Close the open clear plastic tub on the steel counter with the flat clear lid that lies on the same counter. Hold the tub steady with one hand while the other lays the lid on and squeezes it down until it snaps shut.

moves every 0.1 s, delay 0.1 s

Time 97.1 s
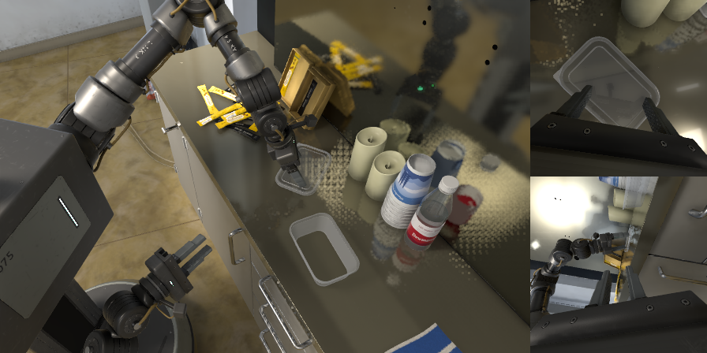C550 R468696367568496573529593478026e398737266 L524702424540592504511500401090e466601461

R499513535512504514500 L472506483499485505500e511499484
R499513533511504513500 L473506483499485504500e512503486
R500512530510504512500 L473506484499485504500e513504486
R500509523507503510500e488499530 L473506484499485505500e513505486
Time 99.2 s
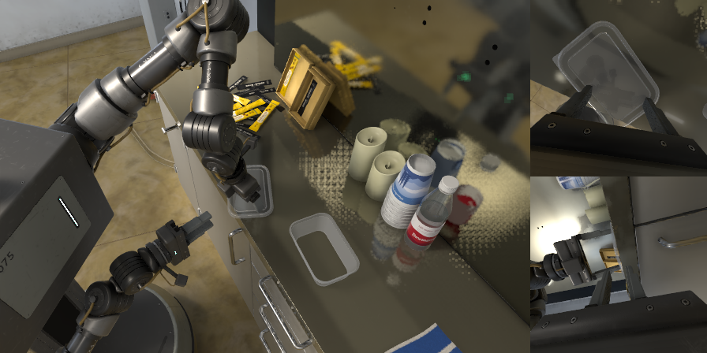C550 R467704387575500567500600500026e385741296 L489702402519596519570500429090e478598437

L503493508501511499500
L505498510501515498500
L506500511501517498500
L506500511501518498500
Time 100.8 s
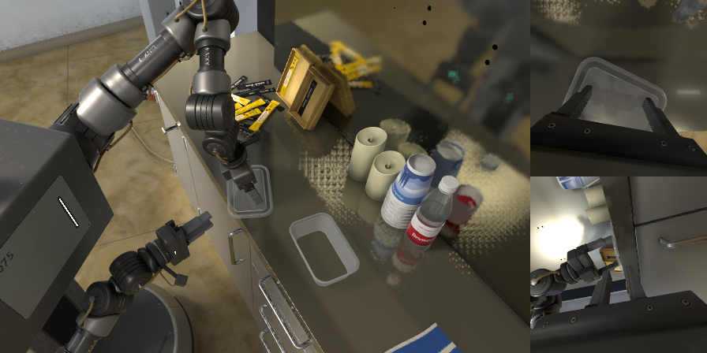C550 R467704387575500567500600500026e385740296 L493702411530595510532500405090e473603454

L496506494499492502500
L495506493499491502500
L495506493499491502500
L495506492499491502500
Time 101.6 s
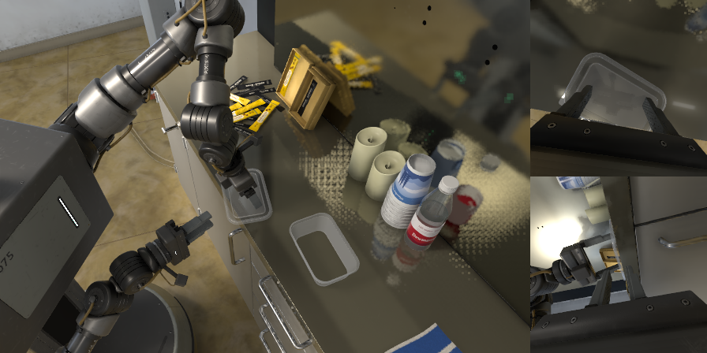C550 R467703387575500567500600500026e385740297 L490702406526595516552500414090e476599443

L495506493499492502500
L496506494499493501500
L497506495499494501500
hold
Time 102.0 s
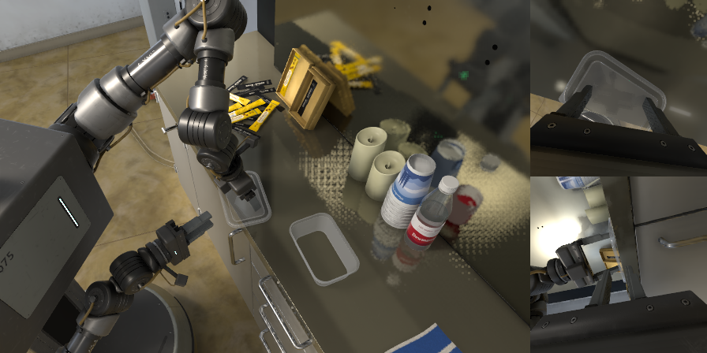C550 R467703387575500567500600500026e385740297 L489703404523596518560500420090e477598438

hold
hold
L501500501501500500500
L501500501
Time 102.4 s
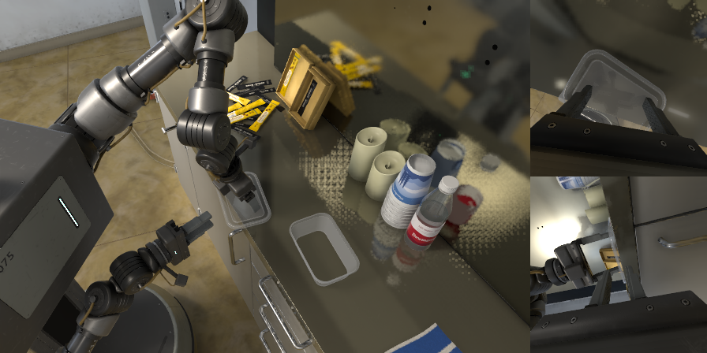C550 R467703387575500567500600500026e385740297 L488703403522596518562500422090e477597437

hold
hold
hold
L500490500
L502480499500501500518
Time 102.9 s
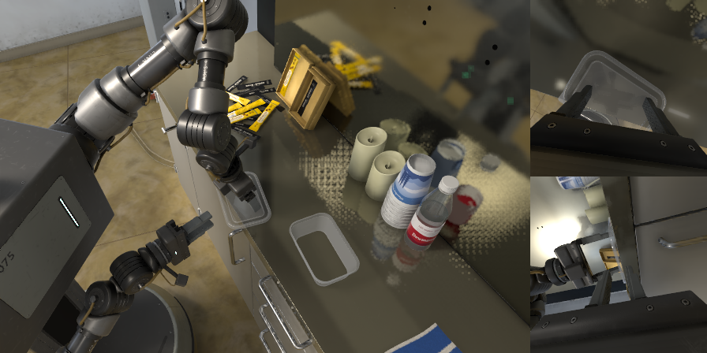C550 R467703387575500567500600500026e385740297 L488703403523596518562500421090e477597437

L507478497499505498500
L513484494498511497500
L519491492497515496500
L522495490496517495500
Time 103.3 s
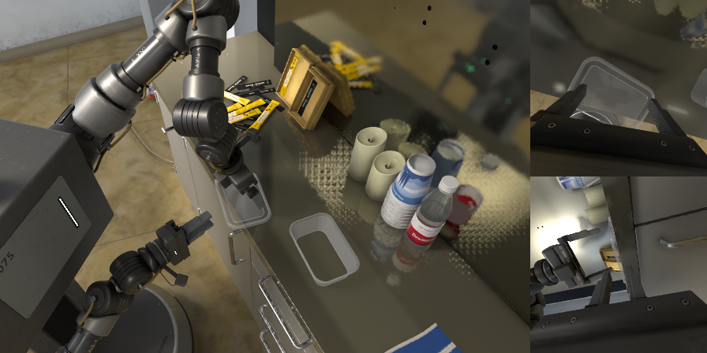C550 R467703387575500567500600500026e385740297 L491695402526595515556498417108e472593440

L521497490496518494500
L520497490497519494500
L518498491497519493500e499516520
L516499492497518493500e499518522
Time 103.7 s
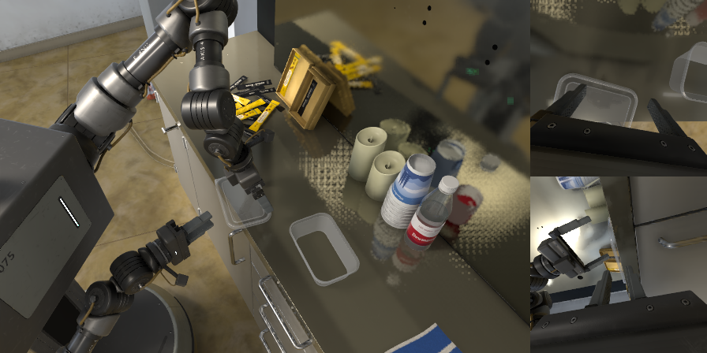C550 R467704387575500567500600500026e385740297 L500693398535594503533490406108e471596448

L513501494498518494500
L511500496499517494500
Re516499489 L506500497499511496500
Re532496480
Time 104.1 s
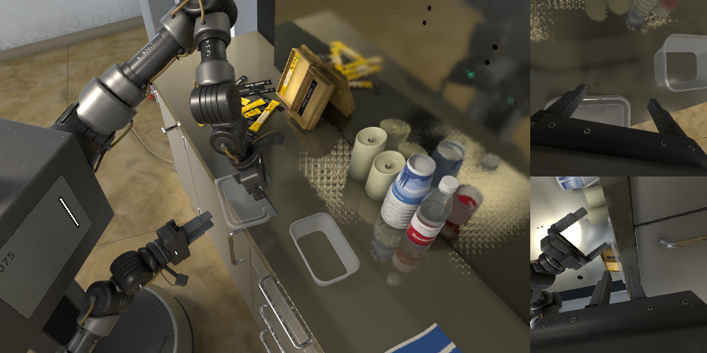C550 R468704387575500567500600500026e385740297 L505693396542590490507486401108e470603456

Re541492476
Re542488478 L500500500500500500500
Re543485481
Re543483484
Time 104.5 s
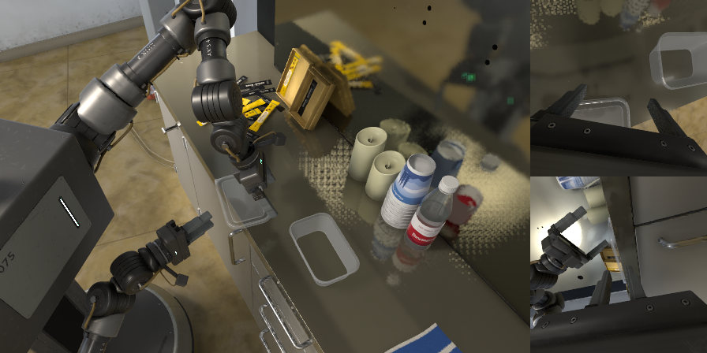C550 R468703387575500567500600500026e400738288 L506693395543589488503485401108e470604458

Re542481487
R501500501e540479492 L501500499500501500500
R506500507500502500500e527484505 L503501498500507498500
R512500513500504500500 L506501497499514495500
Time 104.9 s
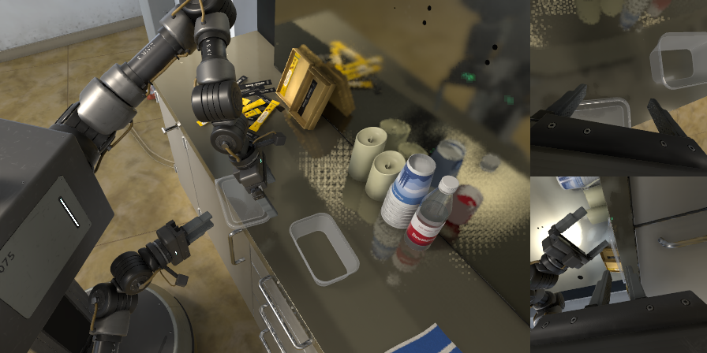C550 R468704387575500567500600500026e416730283 L506693395543589488503485401108e470604458

R516500518500504500500 L508501497498518494500
R517500518500503500497 L509501498498518493500
R517500515 L509501497499518493500
R514500511 L508502496499519494500
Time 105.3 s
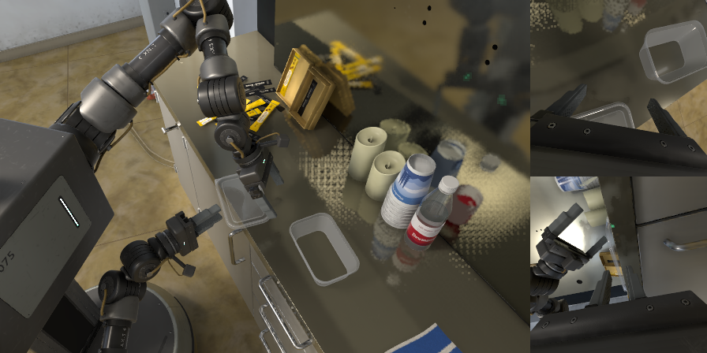C550 R473704393578499563500600500026e420727290 L509694394546586477480484403108e467611466

R509500506500500500497 L508501496499519494500
L508501496498519493500
R500500500500500500497 L508502495498519493500
L508503495498518493500e492516512
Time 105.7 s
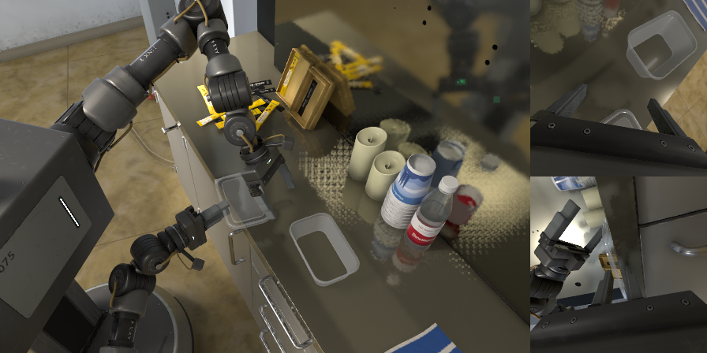C550 R478704396578500563500600500020e422726293 L512694393545582465457486411108e463620475

R500499500500500500497 L509503494498518493500e493514511
L510504493497518492500e495510507
R499500500500500500497 L511505493497518492500e497508505
L511505493497518492500e499505503
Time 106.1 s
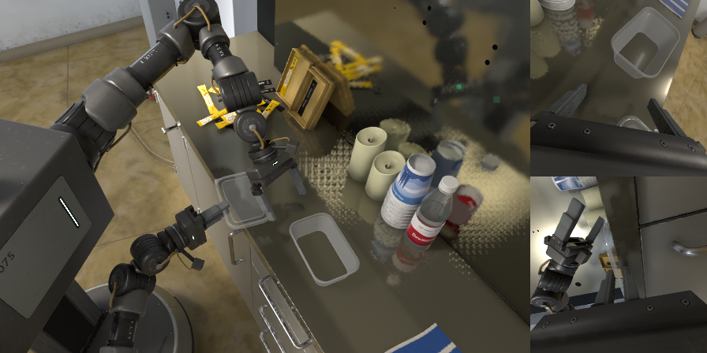C550 R478704396578500563500600500014e422726293 L516696391542576451435489425108e461626479

R500500500500500500497 L511505493496518492500e502504499
L511505493496517492500e504501497
R500500500500500500497 L510505493497516492500e506499495
L509504493497515493500e508500493
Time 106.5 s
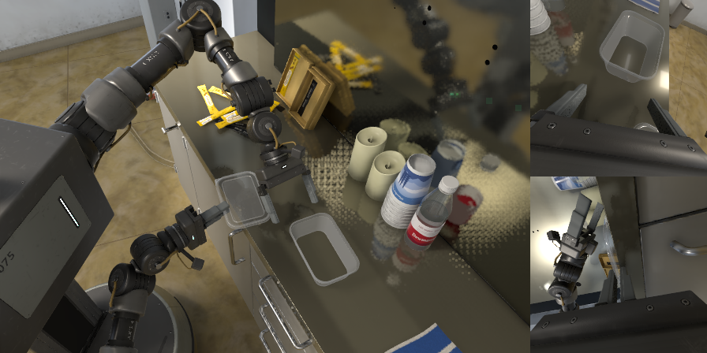C550 R477704397578500563500600500007e422726293 L521698387536569436415495447108e461627479

L507506492498510495500e510500491
R500500499500500500507 L505508492499505498500e511500490
L503507494
L502502497
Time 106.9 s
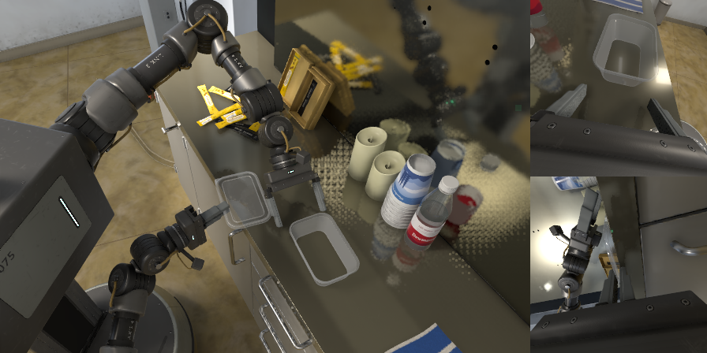C550 R477704396578499563501600500006e422726293 L524701384530564430408500461108e465626475

hold
hold
hold
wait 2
R494496494499500501508 L502500495497500499500
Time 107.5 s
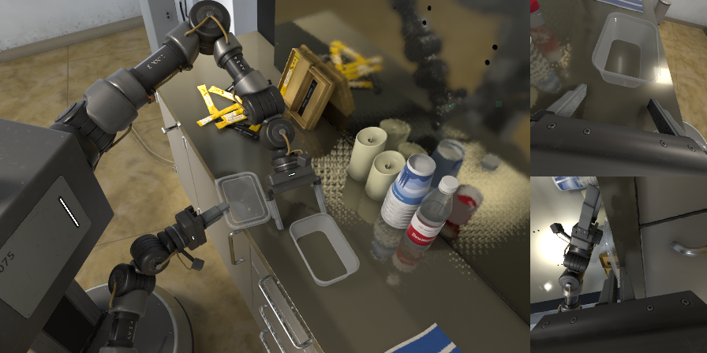C550 R477704396578499563501600500006e422726293 L524701384530564430408500461108e466626474

R487490487 L504500490494500498500e505503496
R481484478500499501500 L506501485492500497500e509502492
R482480471500499501500 L506501483492501496500e512502488
R493477464500499502500e508496473 L507501482491500496500e512505489
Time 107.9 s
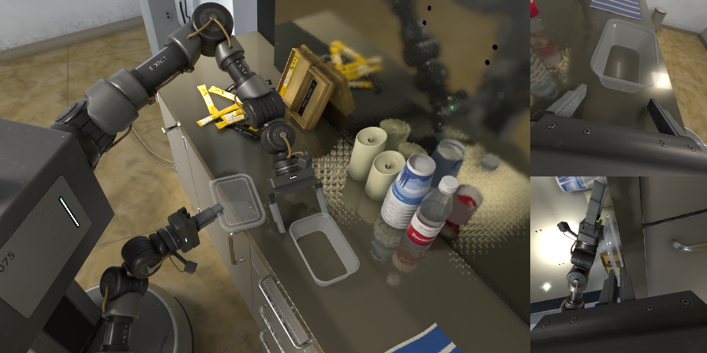C550 R473700392578501563499600499006e421727290 L526702380531559425408499461108e468627473

R506475460500499503500 L508500483491500496500e512506489
R516474457499498503500 L508501483490500496500e514505486
R520474457499498502500 L507501483491500496500e514505485
R522474456499498502500 L505500486493500496500e512506487
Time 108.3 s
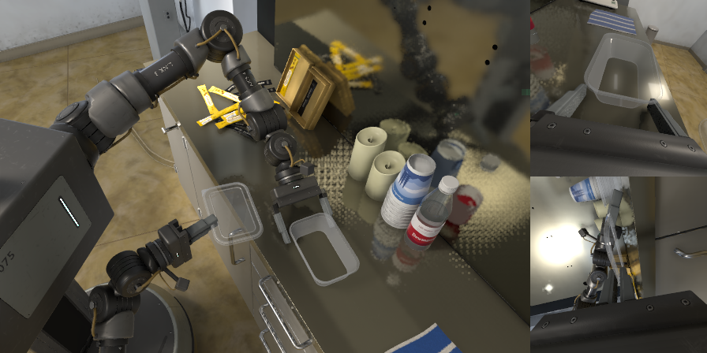C550 R473691376576504565496600499006e427722276 L529702373534547419408499461108e474629467

R521475457499499503500 L504499490494500497497e508507492
R522475457499499503500 L502500495e505504495
R522478460499498503500
R527481467500498503500 L499500500500500500497
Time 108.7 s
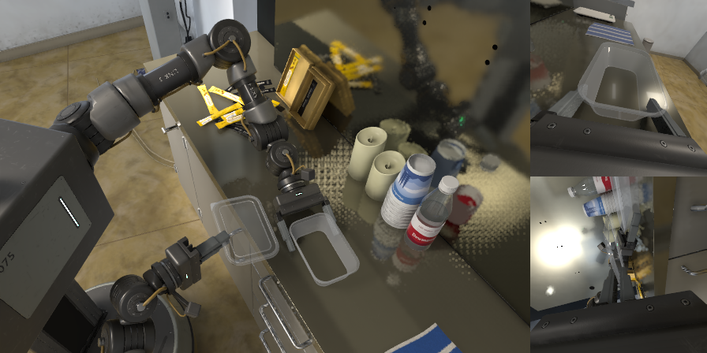C550 R481682361575507566493600498006e442699250 L531702369535539415408500461105e477631463

R532487476500498503500
R540494489499498503500e509449484 L500499500500500500497
R546500498499499503500e510465499
R551503505e512479511 L500500500500500500497
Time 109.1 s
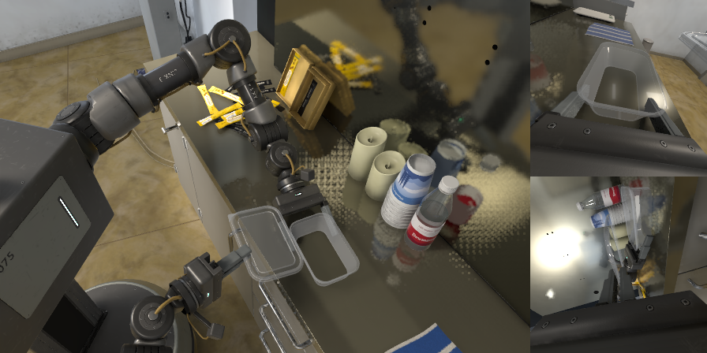C550 R495675348573510568490599496006e447672234 L530702369536539415408500461099e477631463

R551505509500499502500
R550506510 L500500500500500500497
R546506509500499501500 L500500500
R535508508500500501500
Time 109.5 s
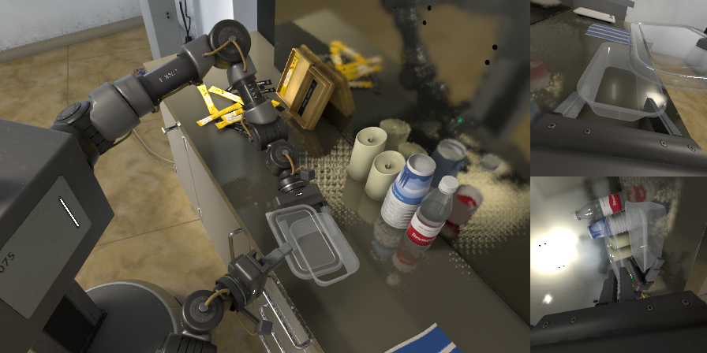C550 R516676351572513568487599496006e452665240 L531702369536539415408500461095e477631463

R522510506500500501500
R509514506
R502515504 L500500500500500500497
R499510503 L500500500500500500508
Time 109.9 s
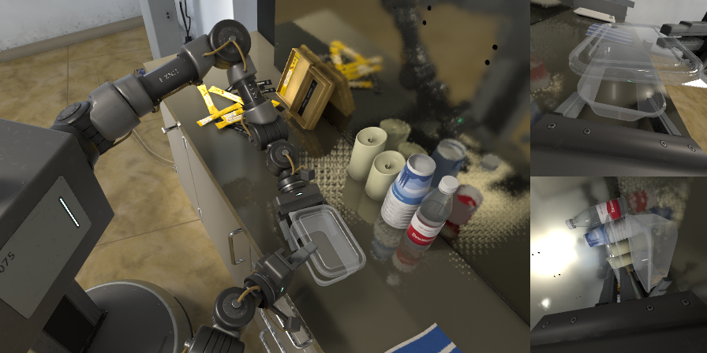C550 R526680354571514569485599495006e454667246 L531702369536539415408500461095e477631463

hold
L500500500500500500508
hold
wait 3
R500505500500499500500e500499500
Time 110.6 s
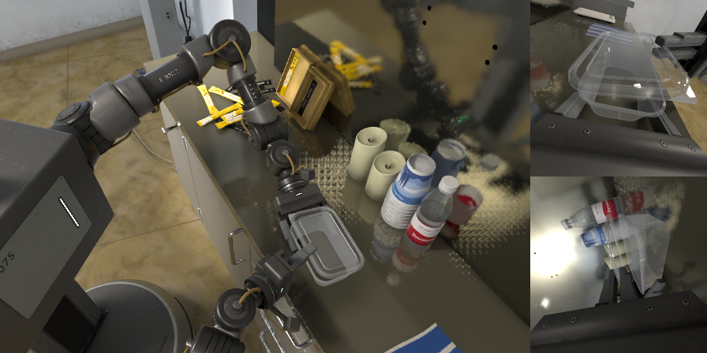C550 R526683355571514569486599495006e454669246 L531702369536539415408500461094e477631463

R500510501
R500511501500499499500
R499510501
hold
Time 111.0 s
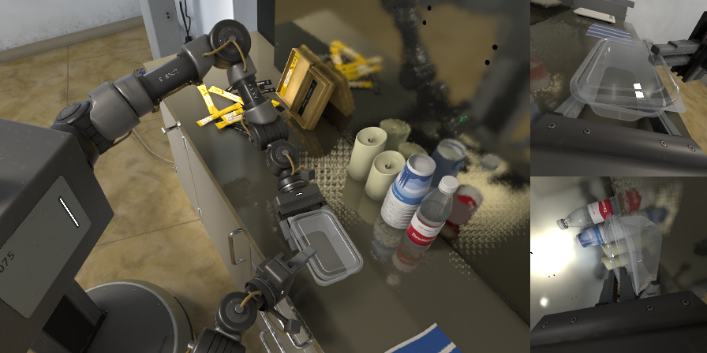C550 R526686355571513569486599495006e454671247 L531702369536539415408500461094e477631463

R500502500500500500510
R500500500500500500507
hold
hold
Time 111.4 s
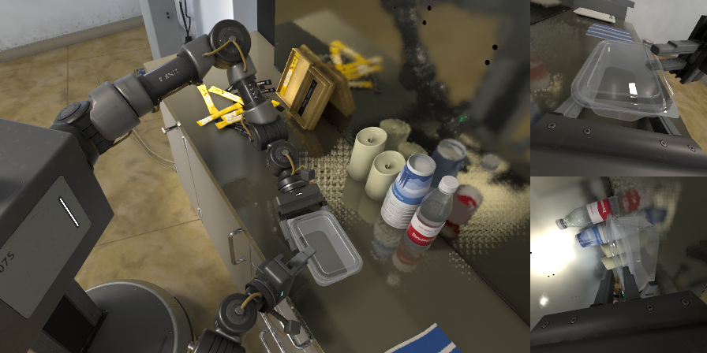C550 R526687355571513570487599495016e454672247 L531702369536539415408500461094e477631463

R499500499
R494500497
R488500495
R484500493
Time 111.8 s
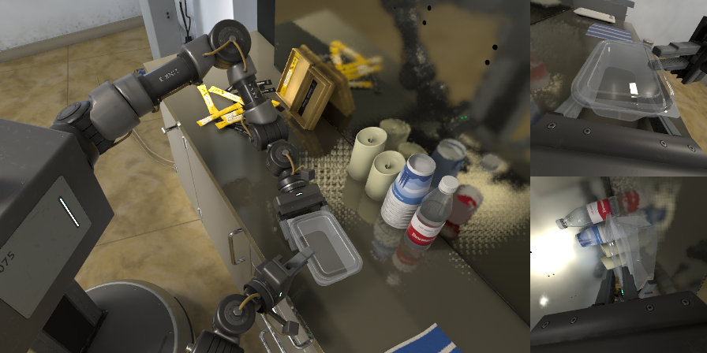C550 R525687354571513570487599495013e453672246 L531702369536539415408500461094e477631463

R484500493
R487499494499501501500
R490496495498502502500
R494491497496504505500
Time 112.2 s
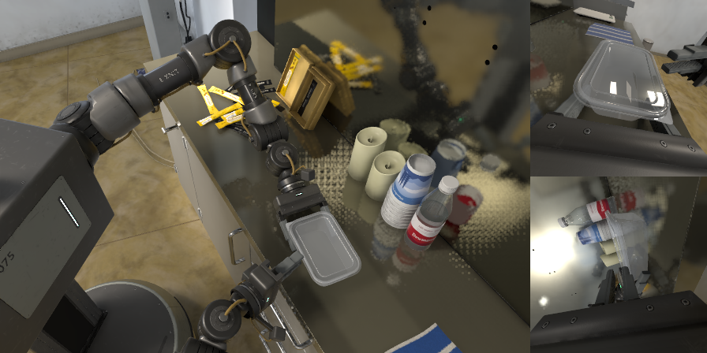C550 R519687351571514569486599495013e451672242 L531702369536539415408500461094e477631463

R497486498495506509500
R500482499493508511500
R502483500491510513497e516448518
R509489504490511513500e517447532
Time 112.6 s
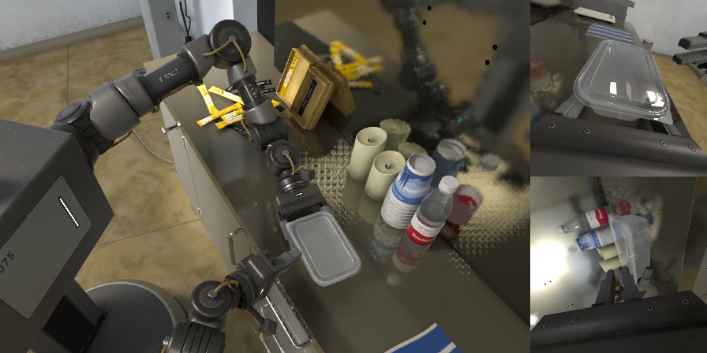C550 R518683351574526562475596490013e454662243 L531702369536539415408500461094e477631463

R516496508490511514500
R520503511491511514497
R520504512491512514500
R520505512490512514497
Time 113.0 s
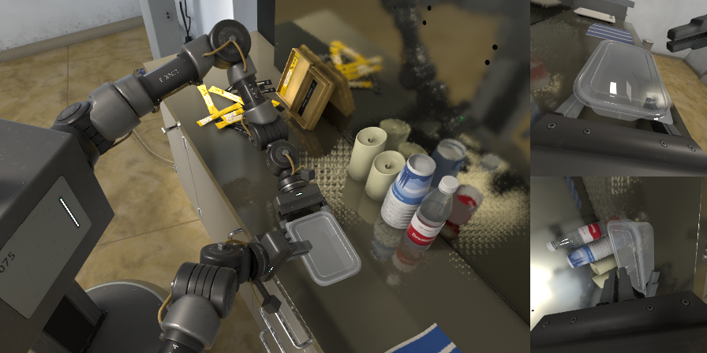C550 R523680354575546547456588483005e460644258 L531702369536539415408500461094e477631463

R519503513490511514500
R518504512491510513500
R516504511492510512500
R513506508493508509500
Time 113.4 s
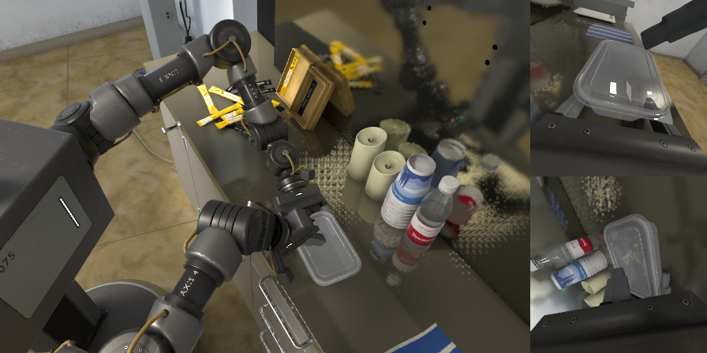C550 R532682359569567526435574481000e462635281 L531702369536539415408500461094e477631463

R509507506495506507500
R504512503
R501514500499501501500
R500511499
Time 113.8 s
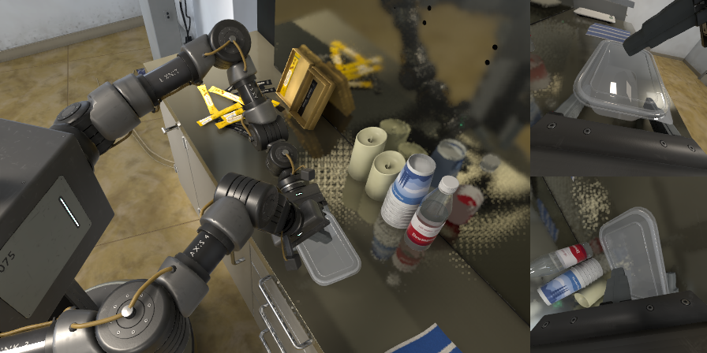C550 R535685362565574517428567481000e461633296 L531702369536539415408500461094e477631463

hold
hold
hold
hold
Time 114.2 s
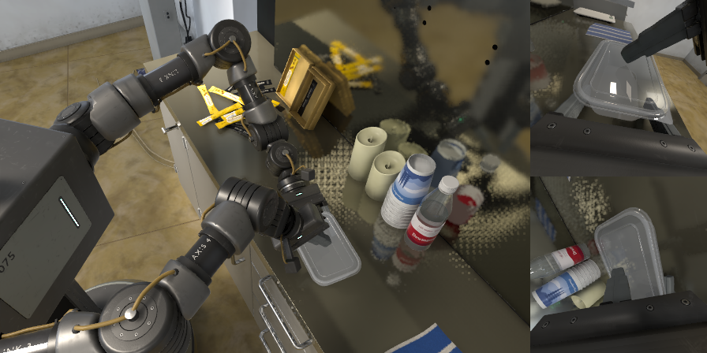C550 R535688362565574517428567481000e461635296 L531702369536539415408500461094e477631463

R500503499
R500507500
R501508500
R501505501
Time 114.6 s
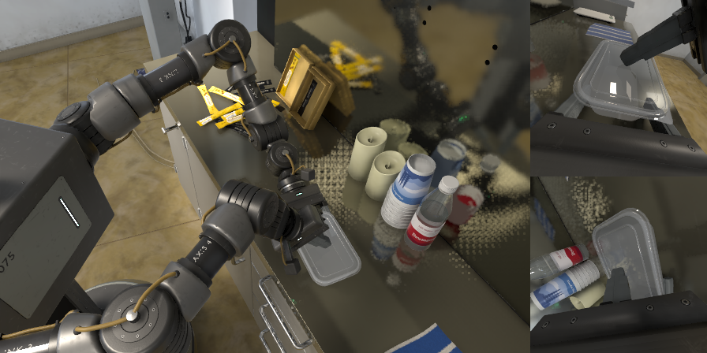C550 R535689362565574517428567481000e461636296 L531702369536539415408500461094e477631463

R501504501
R502504502
hold
hold
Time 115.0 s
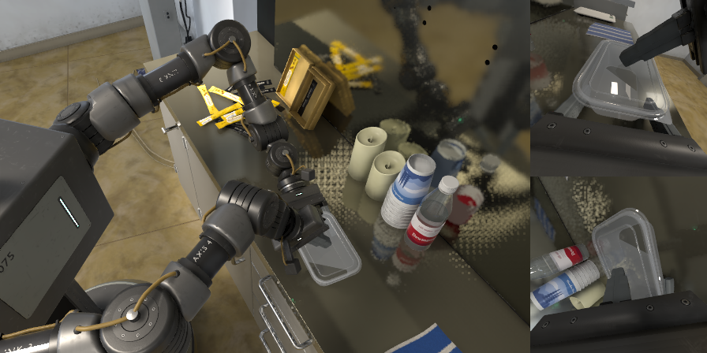C550 R536690362565574517429567481000e461637296 L531702369536539415408499461094e478631463

R501504501
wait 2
R501507501
R500510500
R500512500
R500514500
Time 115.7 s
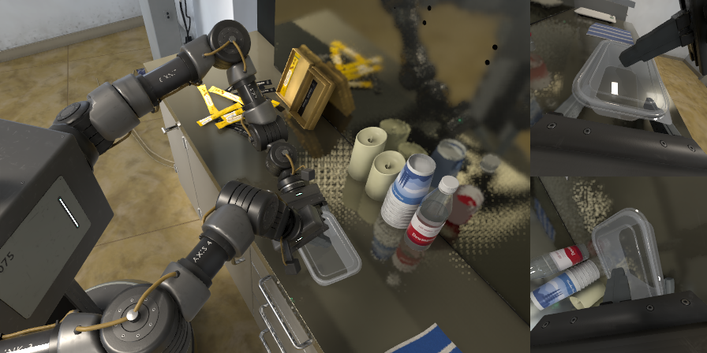C550 R536690362566573517429568481000e461637296 L531702369536539415408500461094e478631463

R501513501
R501513501
hold
hold
R501502501
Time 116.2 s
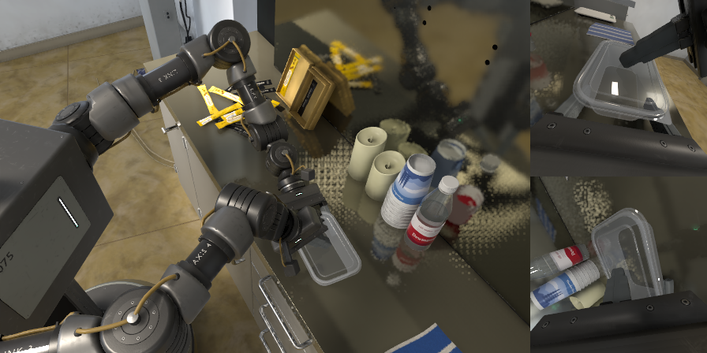C550 R536690362566573517430569481000e462638296 L531702369536539415408500461094e478631463

R500493499
R493485493501499499500
R484481485502497495500
R473487474503495491500e503499444
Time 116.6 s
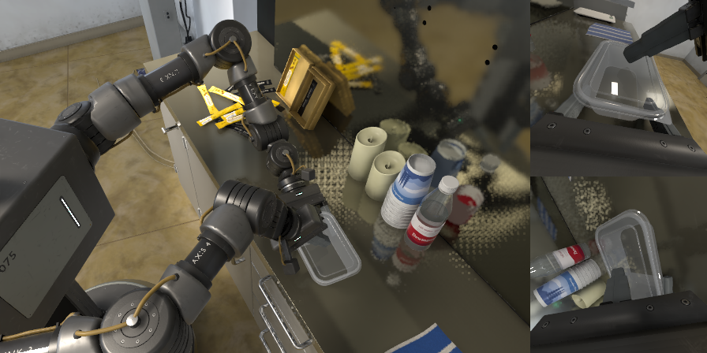C550 R534687361567572518430569481000e462636294 L531702369535539415408500461094e477631463

R466496467504493488500e501506433
R465505467504493488500
R469511471504493490500
R482522483502496494500
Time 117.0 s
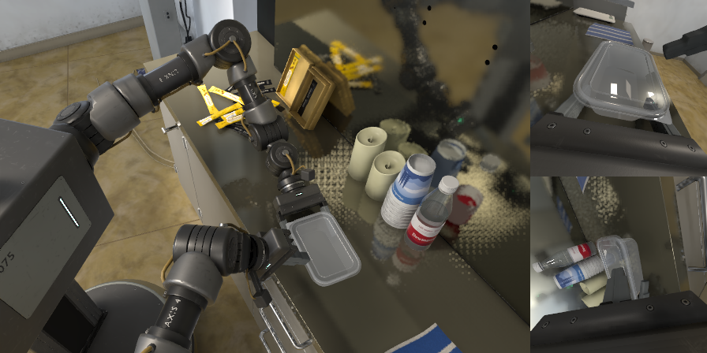C550 R521685348575560528444580479000e462637270 L531702369535539415408500461094e478631463

R494530493501498497500 L500500500500500500513
R504527501
R508517503
R510507504 L499500500
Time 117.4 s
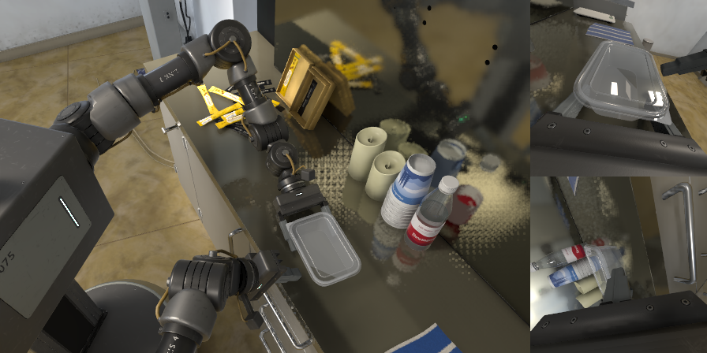C550 R519695345577557531448583479000e461647261 L531702369535539415408500461096e478631463

R511502505
R509498504
R505497502
R502494500
